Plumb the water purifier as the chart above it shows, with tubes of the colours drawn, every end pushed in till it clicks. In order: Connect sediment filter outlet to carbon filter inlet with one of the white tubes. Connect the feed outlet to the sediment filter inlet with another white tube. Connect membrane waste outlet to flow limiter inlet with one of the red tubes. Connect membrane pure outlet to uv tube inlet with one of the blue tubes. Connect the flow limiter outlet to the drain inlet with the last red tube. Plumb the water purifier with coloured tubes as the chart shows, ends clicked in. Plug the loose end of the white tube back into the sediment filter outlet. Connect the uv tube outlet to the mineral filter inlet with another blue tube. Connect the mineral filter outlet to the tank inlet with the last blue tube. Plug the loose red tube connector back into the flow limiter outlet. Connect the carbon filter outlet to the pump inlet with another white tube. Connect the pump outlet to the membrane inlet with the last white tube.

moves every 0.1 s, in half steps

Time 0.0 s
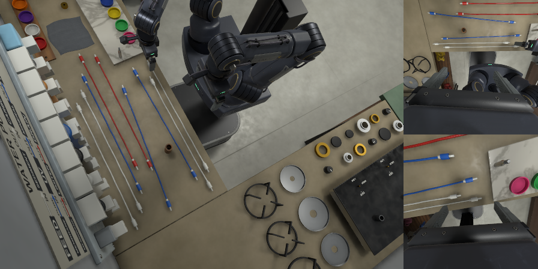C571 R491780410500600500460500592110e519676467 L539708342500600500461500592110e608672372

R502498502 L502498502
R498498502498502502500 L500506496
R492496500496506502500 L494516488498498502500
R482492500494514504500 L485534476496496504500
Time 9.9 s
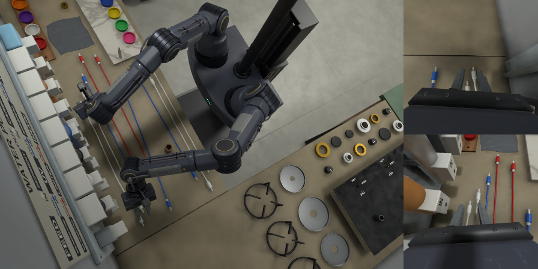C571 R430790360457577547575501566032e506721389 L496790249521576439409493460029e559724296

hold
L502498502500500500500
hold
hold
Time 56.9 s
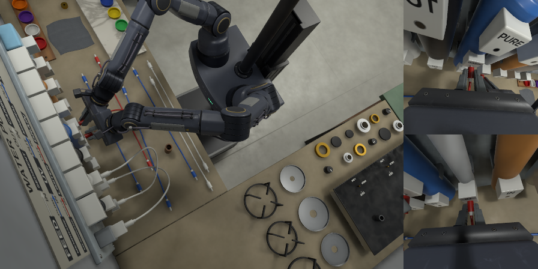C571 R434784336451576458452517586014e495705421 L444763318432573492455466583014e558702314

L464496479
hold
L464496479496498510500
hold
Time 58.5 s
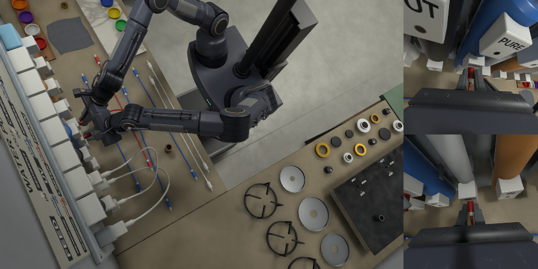C571 R433784336451576457452518586014e495703423 L443763317431572492455466582014e560700314

hold
hold
hold
hold
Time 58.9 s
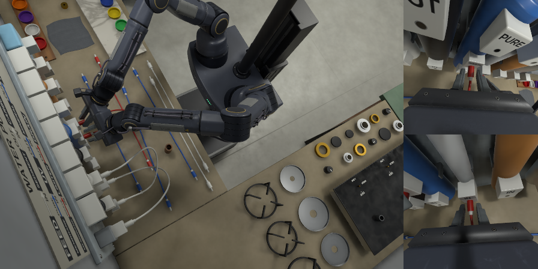C571 R434784336451576457452518586026e495703423 L444763318431572492455466582026e560700314

hold
hold
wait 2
R506486508500502500500 L510488500
R506472516502504500500 L522474498500496498500
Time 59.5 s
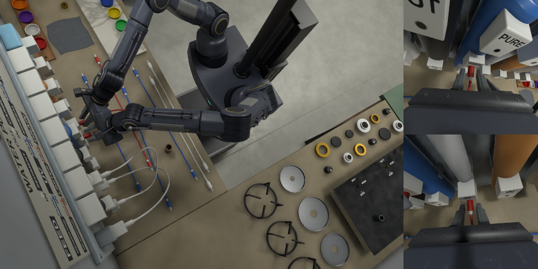C571 R434784337451576457452517586026e496702423 L444763318431572492455466582026e561700314

R507456528502512500500 L542458495498488498500
R503450538502518500500 L562452497498482496500e544456517
R499452548502528500500 L578456498498474494500e553450525
R491462550504534500500 L586470498498466492500
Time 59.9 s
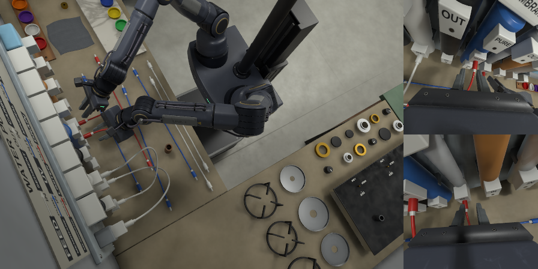C571 R434775344446577465463516592026e501696426 L456754317434573483444468577026e570691318

R489474544506536498500 L586486502498464490500
R489482540506538498500 L584496504498462490500
R491490534504538500500 L578506506498464490500
R491494532504536500500 L576512508498464490500
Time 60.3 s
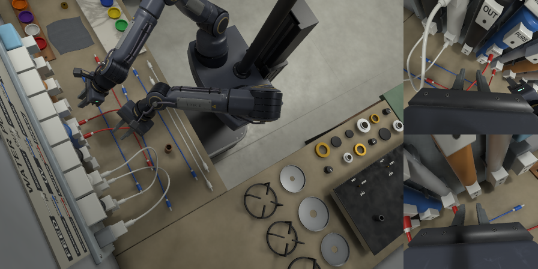C571 R432771352440578483489513598026e505693423 L472753317446577466425473560026e578683326

R491498532504536500500 L572516508498462490500
R489500532506536500500 L568518508498462490500
R491504532506538500500 L564520509498462490500
R491504534504538500500 L562522509496462490500
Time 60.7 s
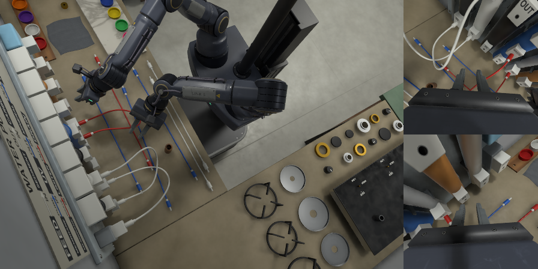C571 R430771358438579501514510598026e506694418 L486757318461579453410479539026e580680331

R493508536504538500500 L562524509496462490500
R491512540504536498500 L560526507498464492500
R491516544504536498500 L562530505498464492500
R491518548504536500500 L560532505498464490500
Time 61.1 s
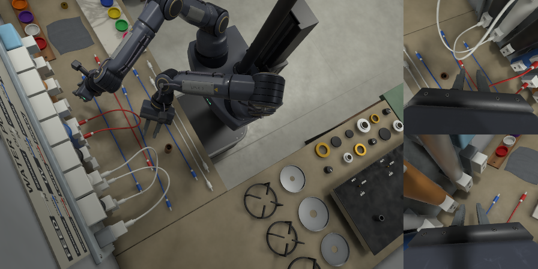C571 R428773365441579517537507593026e505697413 L497762320477580444403484517026e578679334

R493522552506536500500e484524484 L560536505498462490500e472508505
R495526552506536500500e480528486 L556536505498462490500
R495528550504538500500 L552536503498462490500
R497528548504538500500 L548536503498464492500
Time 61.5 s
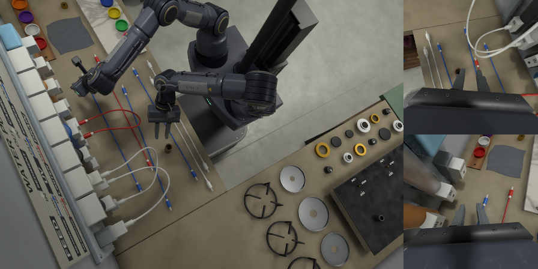C571 R426779376449578536562504578026e502702411 L510770320501580439401492488026e572681336

R499528550504536498500 L548536503498462492500
R501532548506536498500 L546536503498464490500
R501532546504534500500 L544536503498466490500
R503534544504532500500 L542536503498468492500
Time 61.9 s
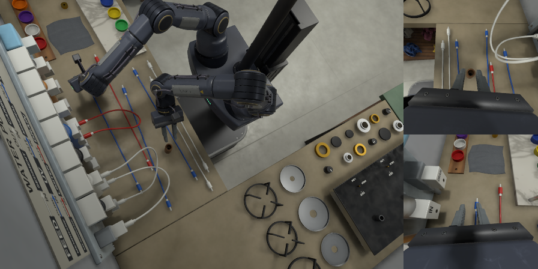C571 R425786386461577550580501560026e499709408 L519778321522578441407498463026e566684337

R505524534502524500500 L532528503498474496500
R505516524502516500500 L524518501498482496500
R502506512502508500500 L512508500
hold
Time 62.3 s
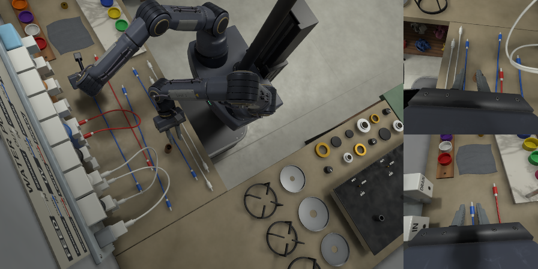C571 R426790391468576556587500549026e497712407 L524782321532576443413500451026e562686337

hold
R502498500
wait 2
R502508500
R502520502
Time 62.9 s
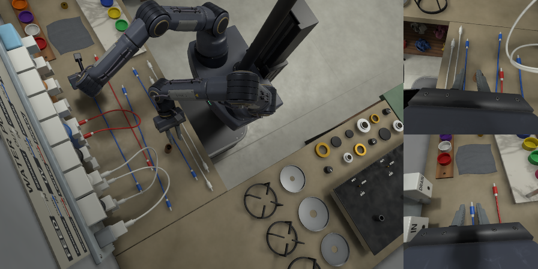C571 R426790391468576556587500549026e496712407 L524782321531576444413500451026e562686337

R502536504
R502548504500502500500
R504552502
R504548502
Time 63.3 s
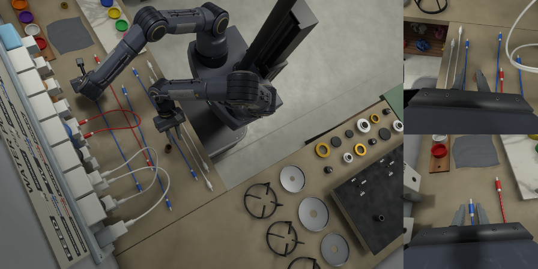C571 R426801391469576557588500548026e495717405 L524782321531576444413500451026e562686337

R504536502
R502524502
R500514500
R500508500
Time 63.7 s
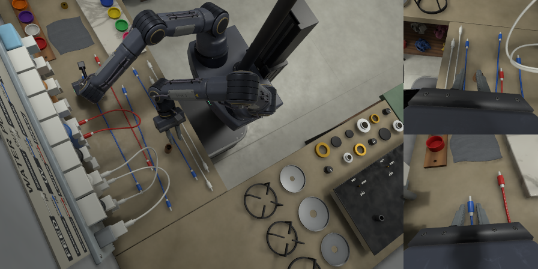C571 R426806392469576557588500548026e494720404 L524782321531576444413500451026e562686337

hold
hold
R502498502500500500474
hold
hold
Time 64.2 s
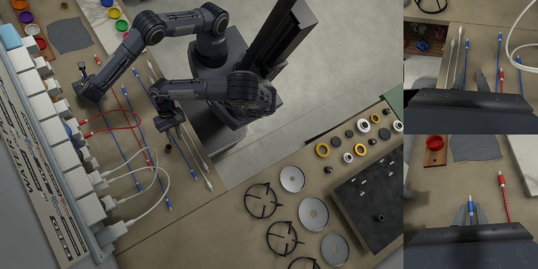C571 R426806392469576557588500548023e494720404 L524782321531576444413500451026e562686337

hold
hold
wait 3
R502492502 L498498500
R498484506 L492500498
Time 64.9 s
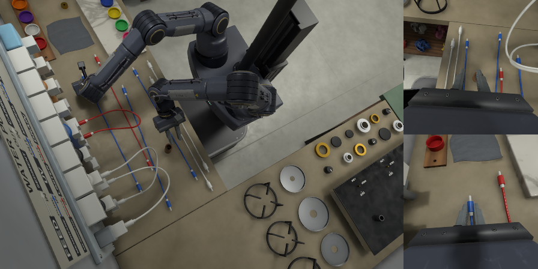C571 R426805392469576557588500548013e494720404 L523782321531576444413500451026e562686337

R490474520 L474500491
R483470536 L452502481
R471476559 L427502470
R464486571e479488544 L413502464e446544491
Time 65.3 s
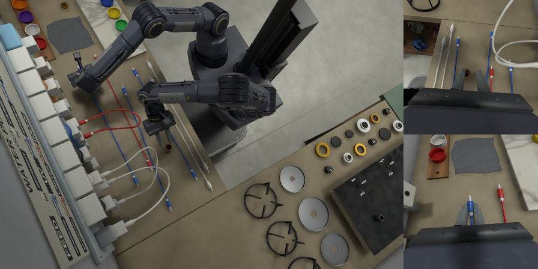C571 R421800400469576557588500548013e493716408 L512783316532576444413500451026e557690337

R460492577 L403502456e442554489
R464496569 L401506454
R475498551 L403510452
R487496530 L409514454
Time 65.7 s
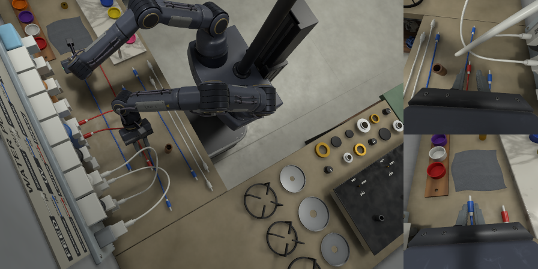C571 R414800412469576556588500548013e489715416 L491784307532576444413500451026e544702336

R496496512 L417522456
R500498504 L429526464
L447522473
L470514485
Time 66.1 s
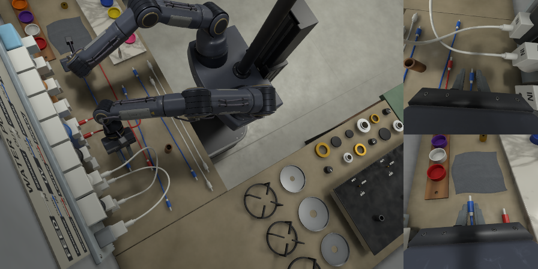C571 R414800414469576557588500548013e489715417 L478789300532576444413500451026e534717337

L488506492
L498500498
hold
hold
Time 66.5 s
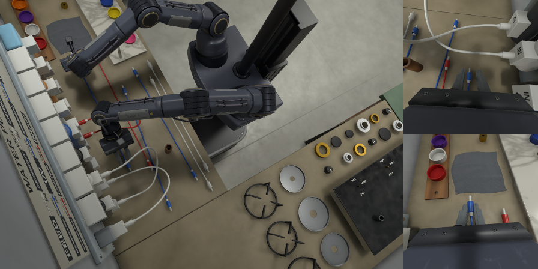C571 R414800414469576557588500548013e489715417 L477790299532576444413500451026e533719337

hold
hold
L502508500
L504520500
L504536500
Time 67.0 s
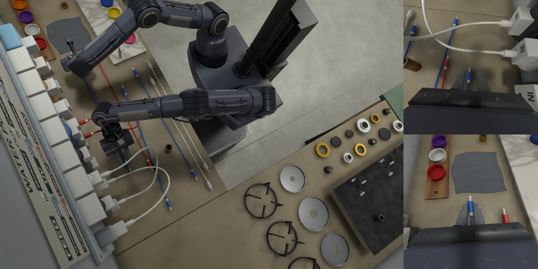C571 R414800413469576557588500548013e489715417 L477792299531576444413500451026e532720337

L504548502
L504552502
L504550502
L504538502
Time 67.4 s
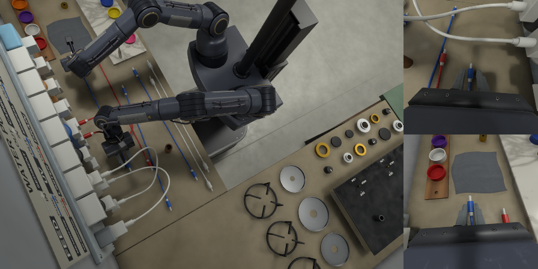C571 R414800413469576557588500548013e489715417 L477801300532576444413500451026e531725337

L504528500e494522490
L502514500e498516490
L502508500e498512496
hold
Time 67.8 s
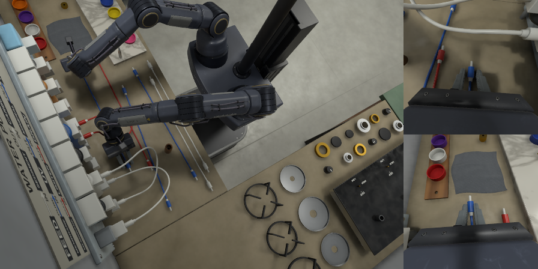C571 R414800413469576557588500548013e489715417 L477806300532576444413500451026e530727336

L502500500
hold
L502498500502500500474
hold
hold
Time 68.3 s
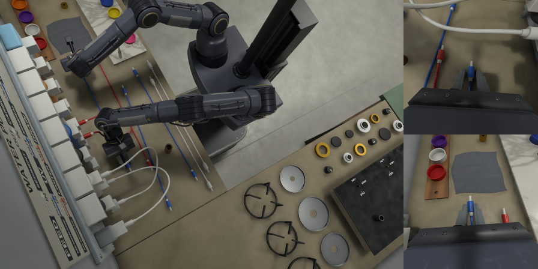C571 R414800413469576557588500548013e489715417 L477806300532577444413501451019e530727335

hold
hold
hold
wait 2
R506488502500498500500 L506486502
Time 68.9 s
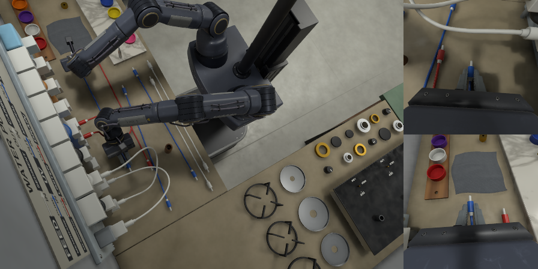C571 R414800413469576557588500548013e489715417 L477806300532577444413500451013e530727335

R510476504500496500500 L512472506500502502500
R520462508500492500500 L526454513500506502500
R528458511500488500500 L539446523500512502500
R538456513500484500500 L551440531500516502500
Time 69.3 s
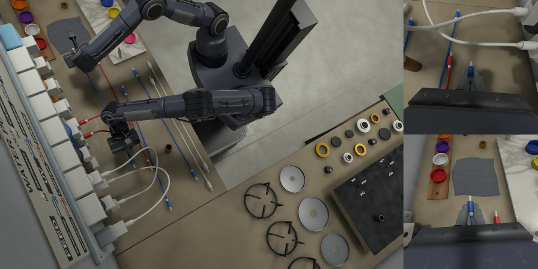C571 R418793415465576554584500554013e493708420 L482797303527577442410499457013e535716335

R544460515500484500500 L557440537500518502500
R550460517500480500500 L563438539500520502500
R552458517500476500500 L565436543502524502500
R556452517500472500500 L569430546502528502500
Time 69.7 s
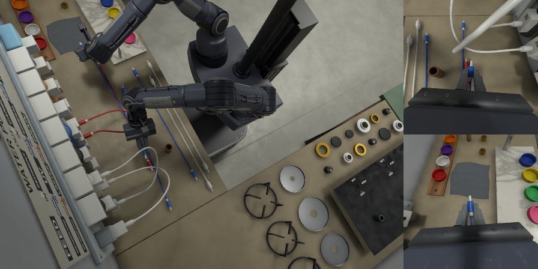C571 R427785418457576548575500567013e502695427 L495784311516578439404497471013e548698337

R560448517500468500500 L571428550502532502500e592420498
R558448515500464500500 L569428550502534504500e598430496
R556448513500462498500 L565432551502536504500
R554448507500462498500 L557434553500538504500
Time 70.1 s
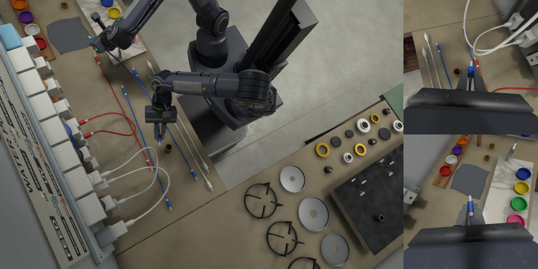C571 R439775421447577536555500583013e514682440 L508770322498578438400495496013e569682337

R552444503500462500500 L551436553500540504500
R550438493500460500500 L541434555502540504500
R548434483500460500500 L529434557502538504500
R535438463500460500500 L501434554502538504500
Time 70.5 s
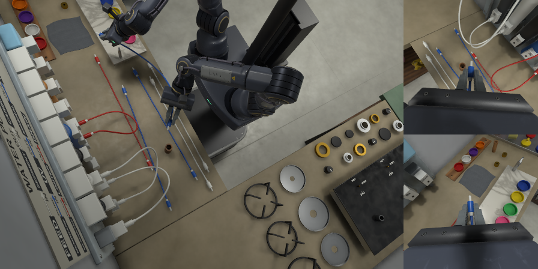C571 R449762419438576519530500595013e528676455 L515757333479578442403491524013e589675337

R521448446500462500500 L473436545502538504500
R502464426500462500500 L445434529502540504500
R490484418500462500500 L426436514500540504500
R476510421500462500500 L414442498500540506500
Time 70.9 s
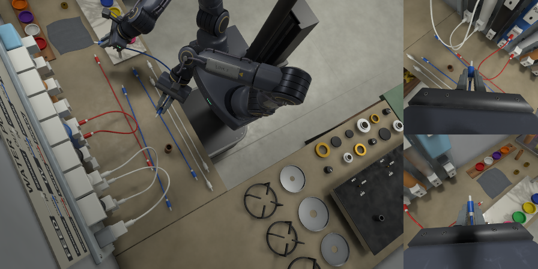C571 R449756404436576503503499600013e530675458 L503744338462578451414489550013e594674336

R468530425498460500500 L406448488502540506500
R460546433498458500500 L401460478502540506500
R457558439500458500500 L399474474502540506500
R451566445500460500500 L395490472500538506500
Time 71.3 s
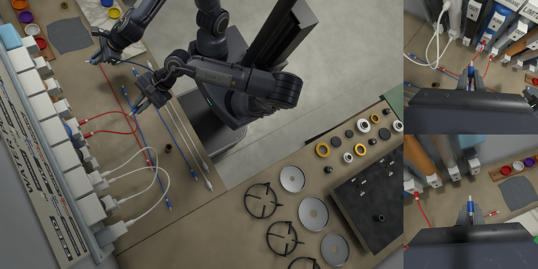C571 R440767390438577484474499597013e522678450 L482737334447577465431485571013e589676333

R449572451500464500500 L395504472500536506500
R449572457498468500500 L397516472500532504500
R453568463498474500500 L405520472502528504500e431540466
R461552473498480500500 L425520478500520504500e441538471
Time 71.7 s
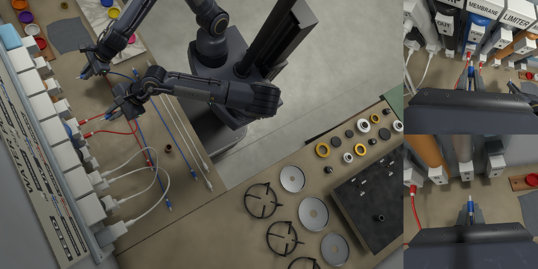C571 R429781382443577471455500589013e508686443 L461740328439576478449483584013e575683328

R476532483500488500500 L454514487500512504500
R490514494 L480506496
hold
hold
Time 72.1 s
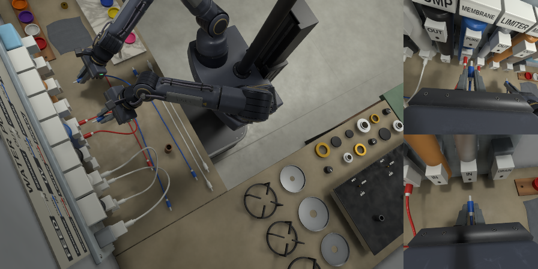C571 R427784380444577469451500587013e503690442 L457741327437575480452483586013e571686326

hold
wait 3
R496498498 L496498496
R488498492500498500500 L488500488
R474498487 L476500479500502500500
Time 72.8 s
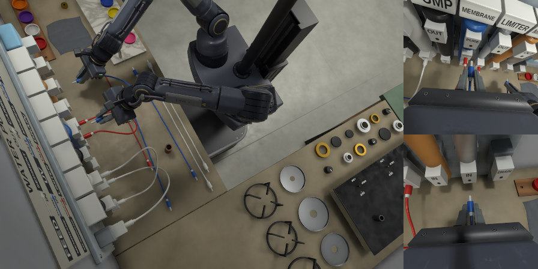C571 R426784380444577469451500587013e502691442 L456742326437575480452483586013e570687325

R464500483 L467500473
R460498483 L463500473
R464498483 L465500477
R470496483 L472498483
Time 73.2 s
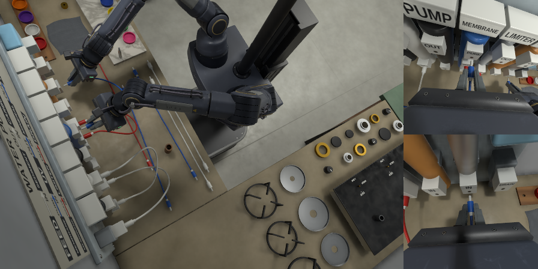C571 R418784376445577468451500587013e496696442 L448742320437575481452483586013e563691324

R476498487500500502500 L476496485
R480496486498500504500 L478496486498500502500
R476496485 L474496483498500504500
R470496483496500506500 L470496483498500508500
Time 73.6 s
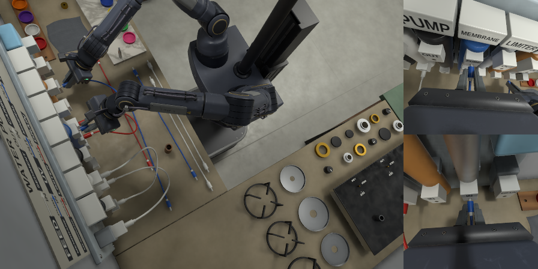C571 R414784374444577469451500587013e494700440 L445742318438576481452483586013e559694324

R470496483 L468496479496500510500
R468496481 L464496479
R466496481494500508500 L464496479
hold
